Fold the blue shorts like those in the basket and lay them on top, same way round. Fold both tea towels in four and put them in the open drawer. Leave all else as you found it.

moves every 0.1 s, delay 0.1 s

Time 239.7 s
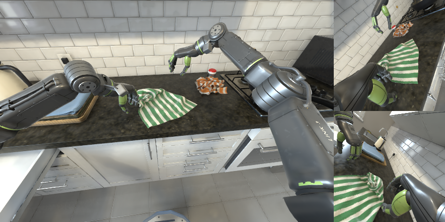C543 R514568392477597509409475532036t515521625i521573626m504572625r488573622l472575610e573546315 L463586347503600507458507410036t515478624i521428626m504427625r487427622l472425610e388562283 E495542

R524530493497493493500 L517511502499500501500
R522528494498494493500 L517512502499500501500
R519528494499494493500 L517512502498500501500
R516527494499494494500 L517512502
R515527495499495494500 L516512503499500500500e513502510
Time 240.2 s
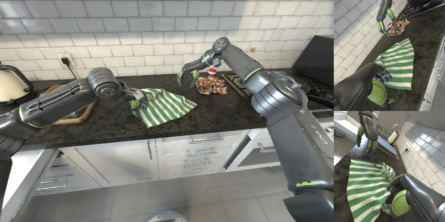C543 R526584389488599503403488520036t515521625i521573626m504572625r488573622l472575610e575552315 L472593348501600503458503409036t515478624i521428626m504427625r487427622l472425610e395564289 E495542

R514525496499496494500e497506501 L514512503499500500500
R512524496499496495500e495506503 L514512503499500501500
R511523496499496495500e494505502 L513512503499500501500
R510524496499496495500 L512512503499500500500
R506515497500497497500 L509508502499500500500
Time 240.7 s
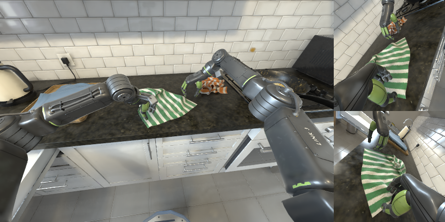C543 R534599387498600500401498512036t515521625i521573626m504572625r488573622l472575610e575555315 L480600351500600501458500409036t515478624i521428626m504427625r487427622l472425610e401565294 E495542

hold
R500499498
R499498498500500500500
R499498498
hold
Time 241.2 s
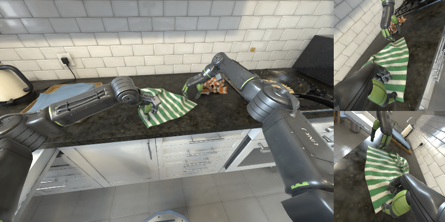C543 R535601387500600500401500510036t515521625i521573626m504572625r488573622l472575610e574557315 L481601351500600500458500409036t515478624i521428626m504427625r487427622l472425610e403567295 E495542

R500502498 L500502499
R500506498 L499506499
R500510498 L499510499
R499512498 L499512500
R499513498 L499513500
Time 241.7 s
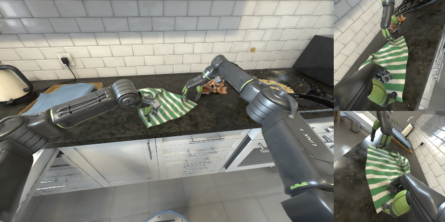C543 R535606387500600500401500510036t515521625i521573626m504572625r488573622l472575610e574559315 L481605351500600500458500409036t515478624i521428626m504427625r487427622l472425610e403569295 E495542

R500513498500500501500 L498513500501500500500
R500512499 L499511499
R500510498 L499509499
R500506498 L500506499
hold
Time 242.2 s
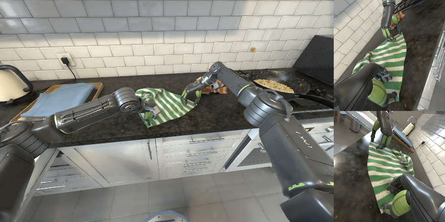C543 R535611387499600500401499510036t515521625i521573626m504572625r488573622l472575610e574562315 L481611352500600501458501409035t515478624i521428626m504427625r487427622l472425610e402572294 E495542

L500501500
Lt500501500
Rt501504500i500496500m500498500r500497500l500498500 Lt500499500i500503500m500502500r500503500l501501500
Rt500506500i500494500m500495500r500495500l500496500 Lt500496500i500506500m500505500r500505500l501504500
Ri500493500r500495500 Lm500505500r500505500
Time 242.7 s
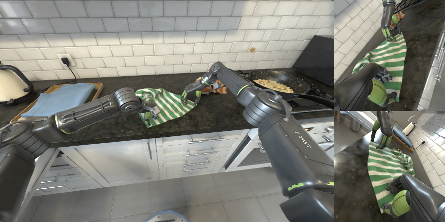C543 R535611388499600500401499510034t515522625i521570626m504571625r488571622l472574610e573562316 L481611352500600501458501409034t515479624i521429626m504429625r487429622l472426610e403572294 E495542

Rt500506500i500493500m500495500r500495500l501495500 Lt500496500i500506500m500505500r500505500l500504500
Rt500506500i500493500m500495500r500495500l501495500 Lt500496500i500506500m500505500r500505500l500504500
Rt501506500i500493500m500495500r500495500l500495500 Lt500496500i500506500m500505500r500505500l500505500
Rt501506499i500493499m500495500r500495500l500495500 Lt500496500i500507500m500505500r500505500l500505500
Rt501506499i500493499m500495500r500495500l500494500 Lt500496500i500507499m500505500r500505500l500506500
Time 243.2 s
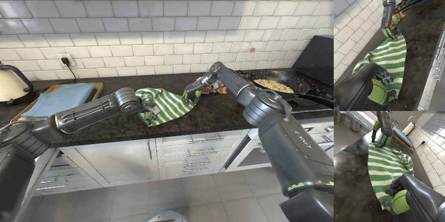C543 R535611388499600500401499510017t515529625i521560626m504563625r488563622l472566610e573562316 L481611352500600501458501409020t515473624i521438626m504437625r487437622l473433610e403572294 E495542

Rt500505500i500493500m500495500r500495500l500494500 Lt500495500i500508499m500505500r500505500l500506500
Rm500495500r500495500l500494500 Lt500495500i500508499m500505500r500505500l500506500
Rt500504500i500492499m500495500r500495500l500494500 Lt500495500i500507499m500505500r500505500l500506499
Rt500505500i500492498m500495500r500495500l500494500 Lt500495500i499502499m500505500r500505500l500506499
Rt500505500m500495500r500495500l500494500 Lt500495500m500505500r500506500l500506500
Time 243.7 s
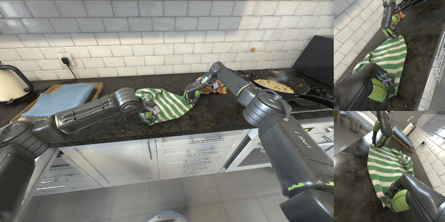C543 R535611387498600500401498510004t515536624i521553627m504555625r488555622l472557610e573562316 L481611352500600501458501409007t515467625i522444626m504445626r487445622l472443609e403572294 E495542

Rt500505500m500495500r500494500l500494499 Lt500494500m500506500r500506500
Rt500500499i499497499m500494499r500494500l501495499 Lt500494500m500506500r500506500l500505500
Rt500505499i499496499m500497499 Lt500494500l500504500
R501503498t502519494i498488496m500494497 Lt500493500m500503499
Rt504532487i498482492m501492495 Lt500493499
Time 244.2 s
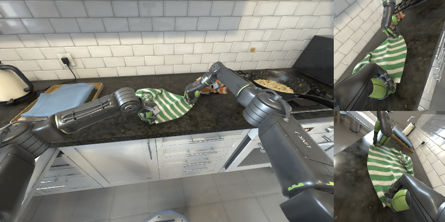C543 R535611388499600500401498510000t515536625i521551626m504551626r488547622l473549609e573562316 L481611352500600501458501409000t515460625i521444625m504451626r487453622l472450609e403572294 E495542

Rt505537481i498478490m501489494 Li500501500
Lt502484493i500509497m500506497
Lt504473486i499515494m501509496
Lt504468481i499518492m501511494
hold
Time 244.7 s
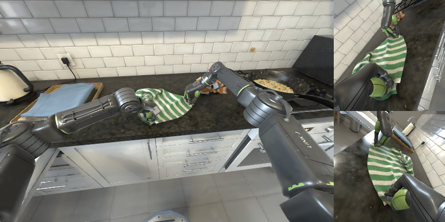C543 R535611387498600501401498510000t515540624i521550626m504553626r488547622l473549609e574562316 L481611352500600501458501409000t515452623i521446625m504454625r487453622l472451609e403572294 E495542

Lt504471483
L499501499
Li502519491
hold
hold
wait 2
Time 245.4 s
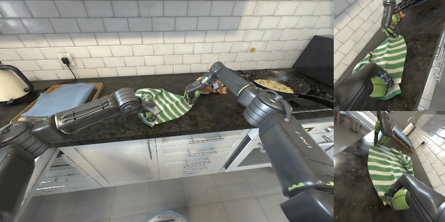C543 R535611387498600501401498510000t515540624i521550626m504553626r488547622l473549609e574562316 L481611352500600501458501409000t517453623i521445625m507454625r487453622l472451609e402572294 E495542

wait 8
R501493498500501500500 L500491499500499500500
R501483497500502500500 L499481499501499499500
R500475496500502501500 L499475499502499499500
R499473495500502502500 L497475498501498500500
R499473494500502502500 L496474498501498500500
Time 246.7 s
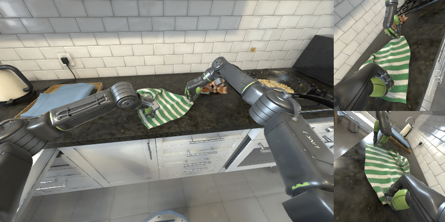C543 R535604386497600500401497513000t515540624i521550626m504553627r488547622l473549609e577560314 L480604352501600502460503409000t517452623i521445625m507454625r487453622l472451609e402570294 E495542

R499473494500502501500 L496474498501499499500m498505495r500496500l500497500
R498474495500502501500 L496474499501499499500l500496500e499485501
R497472495500503502500e506485496 L495473499502498500500t503471483
R498471493501504502500e510488496 L494472498502499499500t503476486i499517493m499505497
R498470492501505503500e512491494 L493471496502501499500t502484491i500512495m499503498
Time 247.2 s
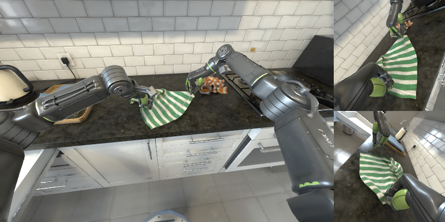C543 R534590384495600501402495517000t515540624i521550626m504553627r488547622l473549609e582554313 L478590352502600505463505407000t515450622i521444626m505453624r487449622l472447609e401562294 E495542

R496470490501505504500e512491495 L491470496503502499500t501493496i500507498m499501500
R493469489501505504500e512489493 L490469496504502498500t500502500i499503499m500498501
R491469488501506504500 L487469496504502498500t499504500i499501500
R491470487502507504500 L486470496504502498500t499503500m500498501
R494481491 L491482497
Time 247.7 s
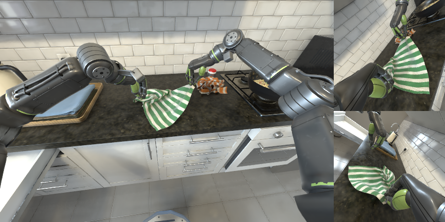C543 R530574379488599504405488527000t515540624i521550626m504553627r488547622l473549609e589548309 L472573351505599511460512409000t515453622i522444626m504452624r487449622l472447609e396556291 E495542

R498493496500501501500 L497494498
hold
hold
hold
hold
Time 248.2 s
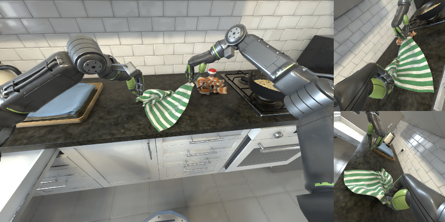C543 R529571378487599505405486530000t516540624i521550626m504553627r488547622l473549609e592547307 L471571350506599512459514410000t515454622i522444626m504452624r487449622l472447609e395555290 E495542

R499499499 Li499502499
R498499500
hold
hold
hold
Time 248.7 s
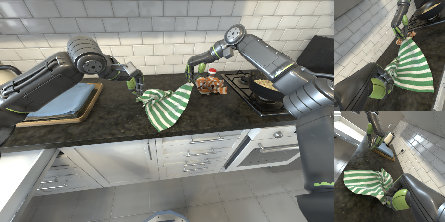C543 R529571378487599505405486529000t516540624i521550626m504553627r488547622l473549609e591547308 L471571350506599512459514410000t515454622i521444626m504452624r487449622l472447609e395555290 E495542

hold
R500501498 L505503498t499504501i501500500m499496501r500497500l500498500
R500504499 L510508497499501501500t499515502i500491501m499488502r500492500l499492501
R501506500500500499500 L513510496t499526502i501485501m498477502r500481501l500479501
R501507500 L513511497499500501500t500526501i499481500m500480501r500479500l499479500
R500507499500499499500 L514512497498500501500i499486499m501488499r500486499l501485499
